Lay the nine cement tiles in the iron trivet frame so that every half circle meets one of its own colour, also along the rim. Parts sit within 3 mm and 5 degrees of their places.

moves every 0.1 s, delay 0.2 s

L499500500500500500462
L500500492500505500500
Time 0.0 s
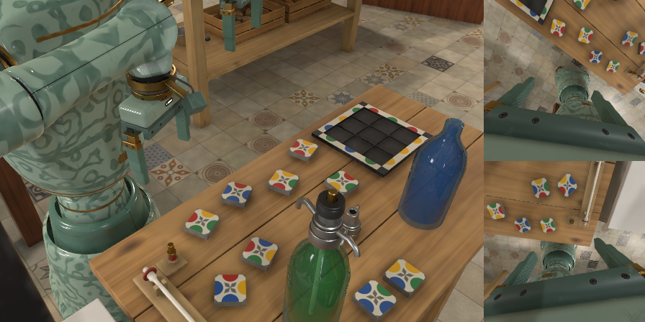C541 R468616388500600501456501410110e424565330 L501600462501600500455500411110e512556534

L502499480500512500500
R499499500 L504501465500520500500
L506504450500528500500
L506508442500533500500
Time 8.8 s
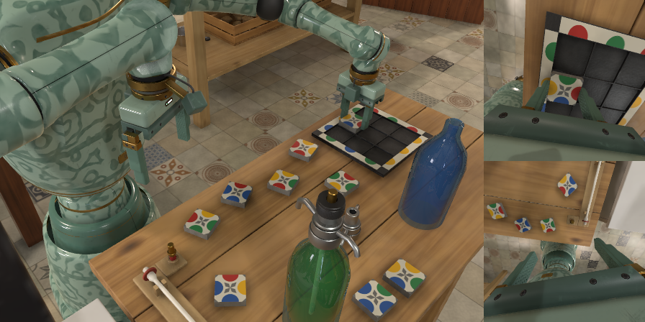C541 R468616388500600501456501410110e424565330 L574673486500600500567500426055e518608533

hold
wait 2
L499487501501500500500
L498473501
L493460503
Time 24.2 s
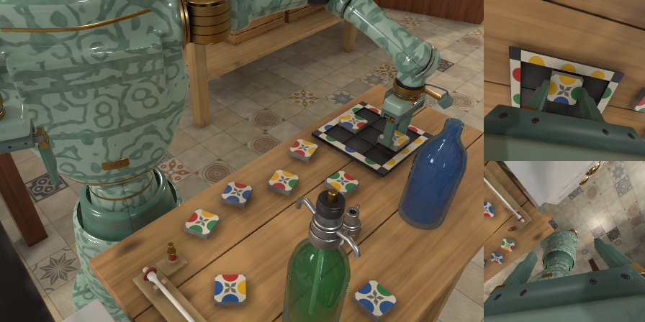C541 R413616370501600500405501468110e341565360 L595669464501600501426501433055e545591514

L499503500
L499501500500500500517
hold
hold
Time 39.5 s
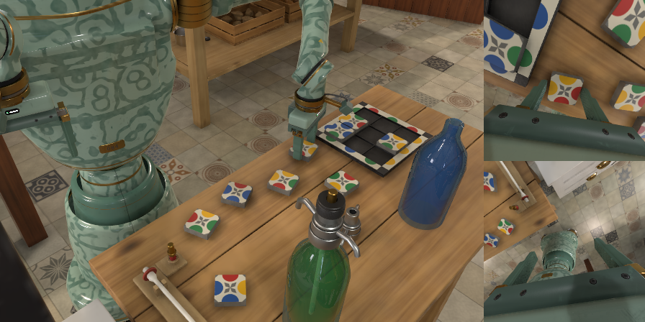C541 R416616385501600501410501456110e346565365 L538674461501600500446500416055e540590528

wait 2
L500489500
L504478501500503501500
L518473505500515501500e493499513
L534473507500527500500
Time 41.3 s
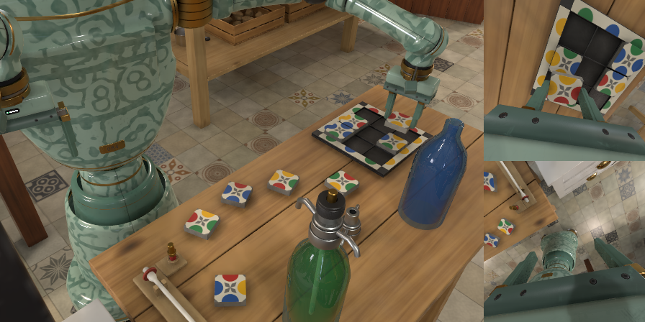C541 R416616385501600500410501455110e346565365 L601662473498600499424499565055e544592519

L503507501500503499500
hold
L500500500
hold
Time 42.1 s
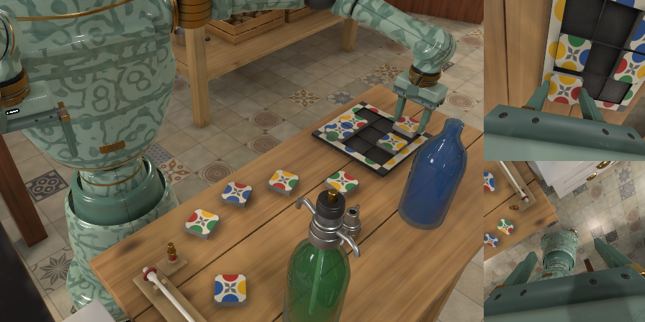C541 R416616385501600501410501456110e346565365 L605667474500600500433500574055e546594514

L499510500
L499509500
L500506500
L500503500
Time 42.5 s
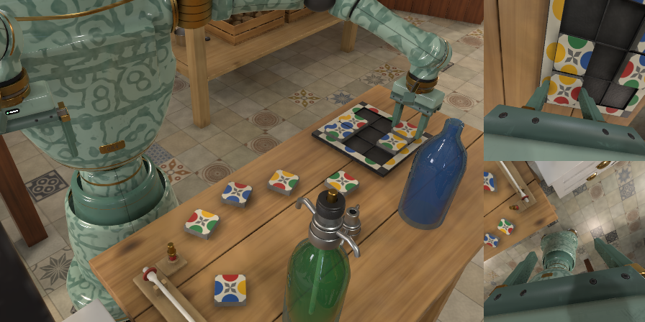C541 R416616385501600501410501455110e346565365 L605671474501600500433501574055e546594513

L500501501500500500517
hold
hold
hold
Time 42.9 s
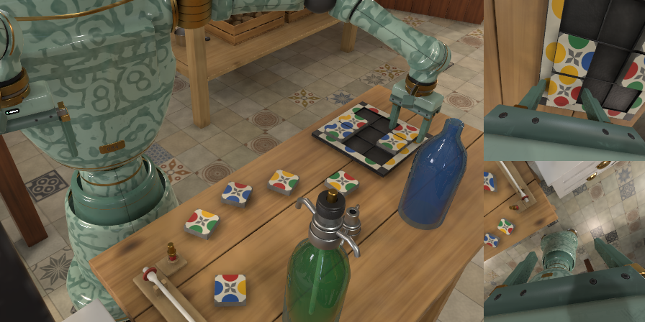C541 R416616385501600501410501455110e346565365 L605673474501600500433501574073e546595513

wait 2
L497488499500498500500
L493477495500494500500
L480474483500483500500
L466478470500471501500
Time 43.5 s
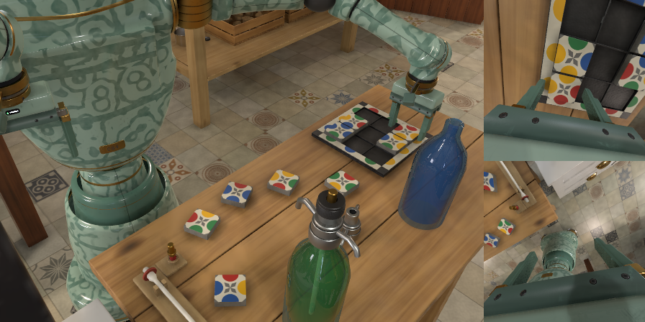C541 R416616385501600501410501456110e346565365 L604669473501600500431501573072e546595514

L459487463500463501500
L456495460500460500500
L454499459501459500500
L454500458500459501500
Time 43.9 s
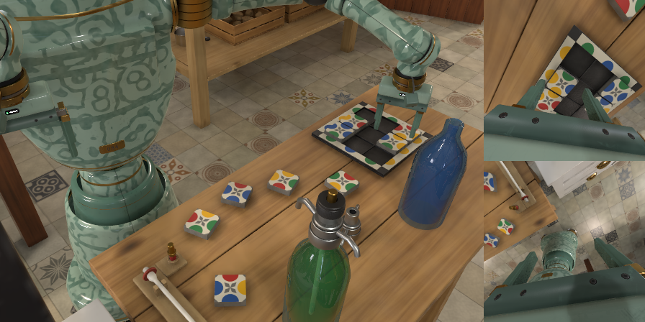C541 R416616385501600501410501456110e346565365 L590661460501600500406501535072e545592518

L453500458500459501500
L454501459500459501500
L459505462500463501500e506501474
L465509468500469501500
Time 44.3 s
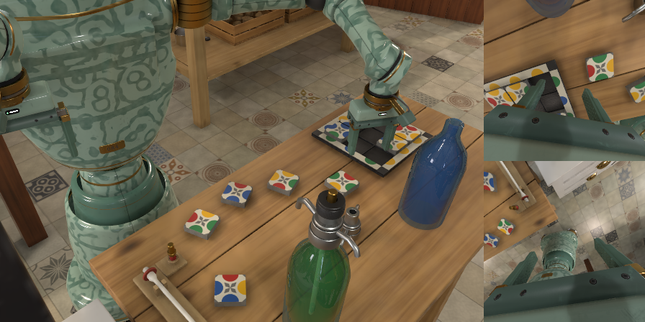C541 R416616385501600501410501456110e347565365 L569661442501600500403501474072e546593512

L478511480500480500500
L489513492500490500500
L496508498
hold
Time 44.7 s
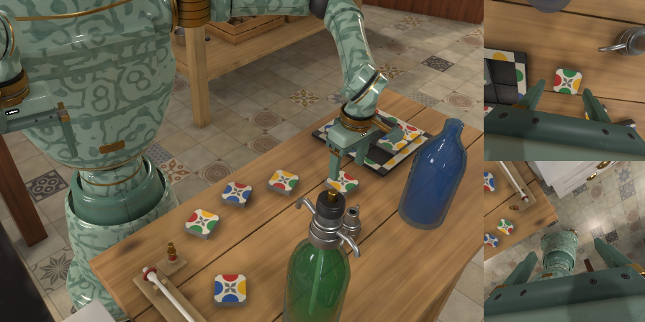C541 R416617385501600501410501455110e346565365 L557666431501600501421501439072e549594502

L500500500
hold
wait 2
L499506500499499500500
L499512499498499500500
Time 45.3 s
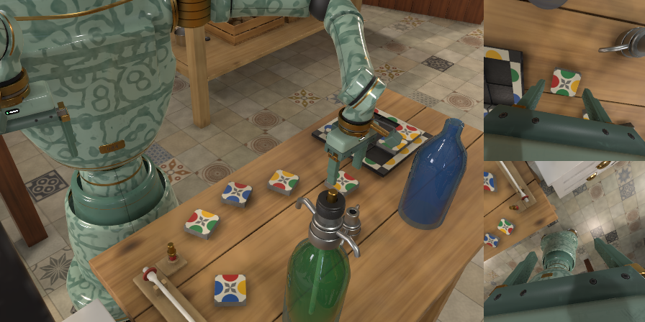C541 R416616385501600501410501456110e346565365 L556667430500600501421501438072e549595501

L499513499
L500512500
L500508501
L500504501
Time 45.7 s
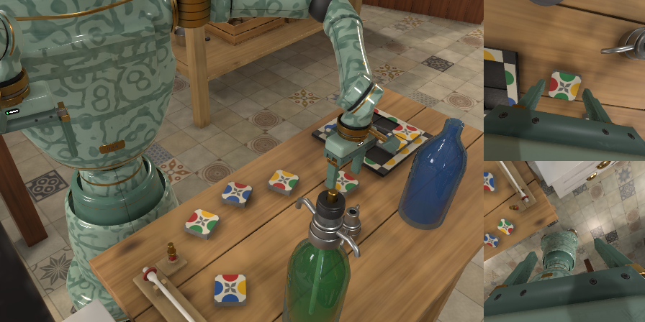C541 R416616385501600501410501456110e346565365 L556671430500600499422500438072e549596501

hold
hold
L499499500500500500473
hold
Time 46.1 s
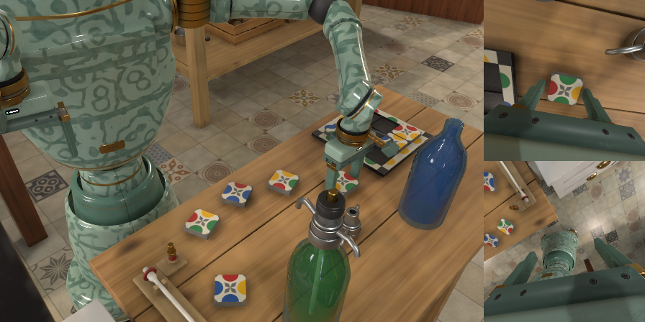C541 R416616385501600501410501456110e346565365 L556674430500600499422499437072e549597500

hold
hold
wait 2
L501489502501499500500
L502478504501495500500
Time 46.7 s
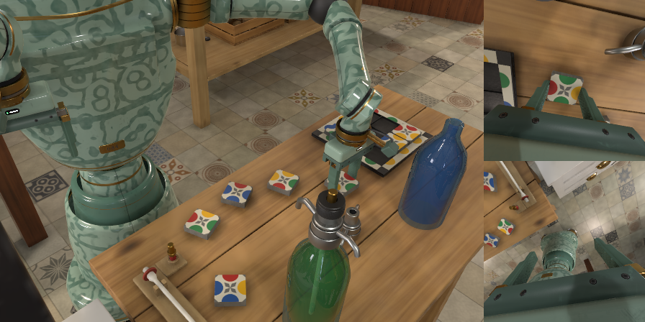C541 R416616385501600501410501456110e346565365 L556674430500600499422499437055e549597500

L509473510501482500500
L518474516500468500500
L523483521500460500500
L524493523500457500500
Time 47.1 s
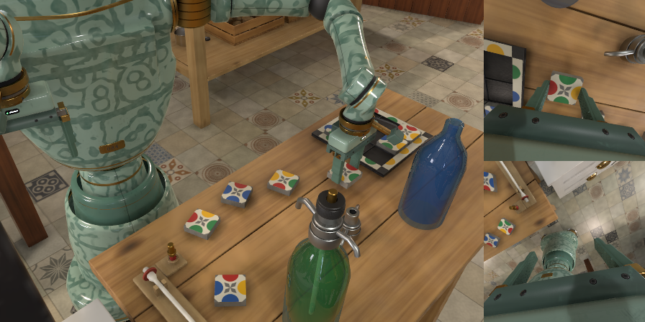C541 R416616385501600501410501456110e346565365 L558666432500600500431500428055e548595503

L524498523500455500500
L524499523501455500500
L524499523501456499500
L524500522500457499500
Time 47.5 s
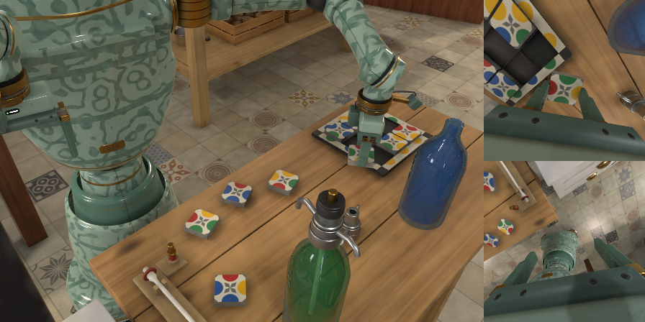C541 R416616385501600501410501456110e346565365 L569662441500600500488500401055e547593511

L522503520500461500500
L518507517500467500500
L511510511500479499500
L505511506500490499500
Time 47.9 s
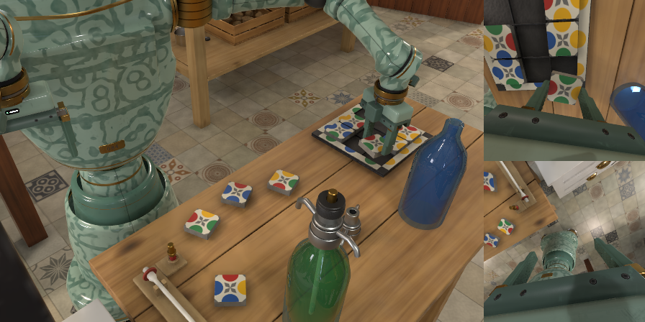C541 R416616385501600501410501456110e346565365 L579663451499600500551500414055e546593515

L501506502
L500501500
hold
hold
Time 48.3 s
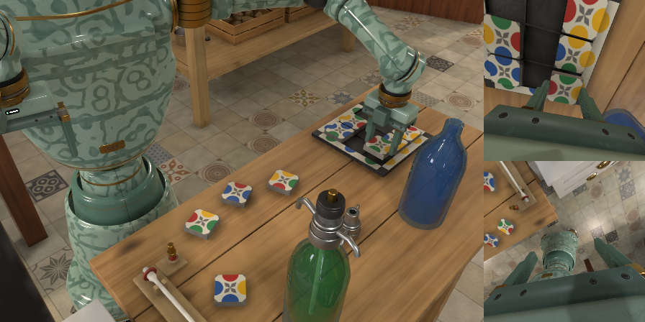C541 R416616385501600501410501456110e346565365 L583667454500600500567500426055e546593515

L499502500
L499506500500500499500
L500508500
L500508500
L500507501
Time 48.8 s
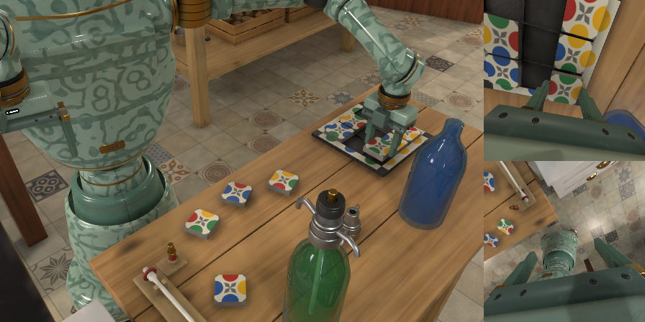C541 R416616385501600501410501456110e346565365 L583668454501600500567500426055e546593515

L500506501
L500504501
L499501500500500500517
hold
